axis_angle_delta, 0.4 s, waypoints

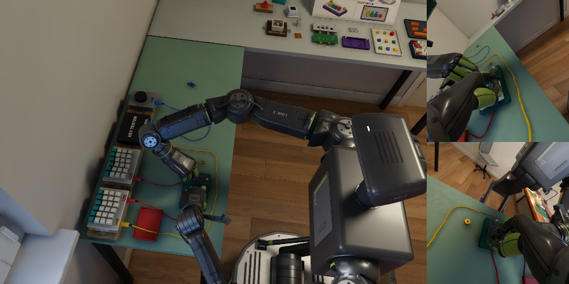R 495 -176 48, -6 2 -100, -97 25 6, 4, tips 22 39 124, 24 56 126, 6 60 126, -10 40 63, -21 40 57. L 439 -77 12, 1 -11 -99, -7 99 -11, 0, tips 33 -78 94, 29 -109 121, 6 -40 64, -10 -38 59, -22 -38 55. Base. Camera 379 390 1140, 3 -55 -84, -99 -12 4

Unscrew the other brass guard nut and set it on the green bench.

right position: 0.3 0.3 0.1; rotation: 0.03 -0.03 1.00 12.2; gripper: 1.6; thumb: -0.7 -0.9 0.0; index: 0.0 0.8 -0.1; middle: 0.0 0.5 -0.1; ring: 0.0 0.0 0.2; little: 0.0 0.0 0.2
left position: 0.0 0.5 -1.1; rotation: 1.00 0.02 -0.03 3.0; thumb: 0.0 -0.1 0.0; index: -0.2 1.8 0.4; ring: 0.0 0.0 0.0; little: 0.0 0.0 0.0
base: 0.0 0.0 0.1
